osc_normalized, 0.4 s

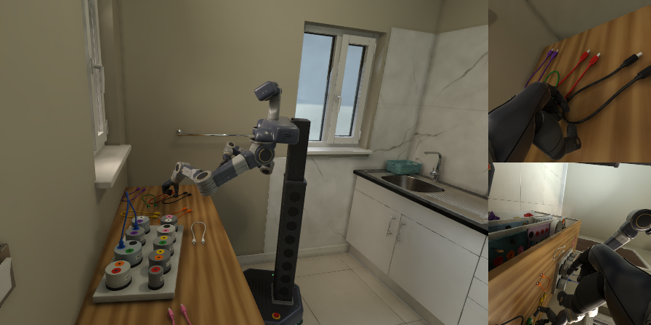R 342 -166 982, 61 58 -54, -69 72 0, 19, tips 15 23 124, 15 70 125, 6 44 74, -10 40 66, -22 39 59. L 592 4 860, 0 0 -100, -85 53 0, 11, tips 17 -28 107, 18 -65 108, 7 -44 74, -10 -40 67, -22 -39 60. Base. Camera 100 1489 1504, 5 -96 -26, -100 -7 6

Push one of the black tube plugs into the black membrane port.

[0.000, 0.000, 0.000, 0.000, 0.000, 0.000, 0.62, 0.000, 0.000, 0.000, 0.000, 0.000, 0.000, 0.000, 0.000, 0.000, 0.000, 0.000, 0.000, 0.000, 0.000, 0.000, -0.052, -0.113, -0.161, 0.000, 0.003, 0.060, 0.77, 0.000, 0.000, 0.000, 0.000, 0.000, 0.000, 0.000, 0.000, 0.000, 0.000, 0.000, 0.000, 0.000, 0.000, 0.000, 0.000, 0.000, 0.000]
